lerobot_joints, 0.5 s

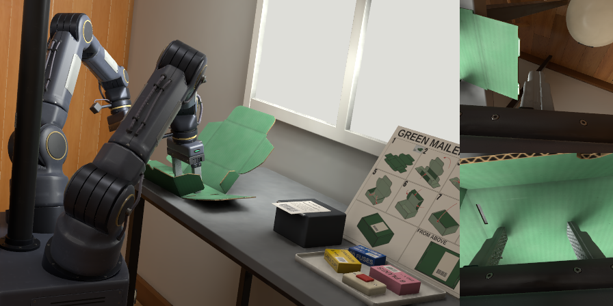R joints -42 53 8 77 -33 61 59, 452 153 16, 21 2 -98, -9 100 0, 80. L joints 28 23 -18 81 16 71 -44, 425 471 22, 18 -36 -92, -9 92 -38, 0. Torso joints 350. Base. Camera -486 -1507 524, 52 82 -21, 85 -51 13
{"right_j1.pos": -42.3, "right_j2.pos": 52.8, "right_j3.pos": 8.4, "right_j4.pos": 77.2, "right_j5.pos": -32.9, "right_j6.pos": 60.5, "right_j7.pos": 59.2, "right_grip.pos": 73, "left_j1.pos": 28.5, "left_j2.pos": 23.1, "left_j3.pos": -17.9, "left_j4.pos": 81.3, "left_j5.pos": 16.0, "left_j6.pos": 70.8, "left_j7.pos": -43.7, "left_grip.pos": 0, "t1.pos": 349.6, "forward.pos": 0.0, "left.pos": 0.0, "turn_left.pos": 0.0}

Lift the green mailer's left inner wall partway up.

{"right_j1.pos": -41.8, "right_j2.pos": 53.3, "right_j3.pos": 8.3, "right_j4.pos": 78.0, "right_j5.pos": -32.9, "right_j6.pos": 59.2, "right_j7.pos": 59.4, "right_grip.pos": 73, "left_j1.pos": 27.6, "left_j2.pos": 25.1, "left_j3.pos": -16.6, "left_j4.pos": 85.7, "left_j5.pos": 17.7, "left_j6.pos": 65.6, "left_j7.pos": -43.9, "left_grip.pos": 0, "t1.pos": 348.9, "forward.pos": 0.0, "left.pos": 0.0, "turn_left.pos": 0.0}
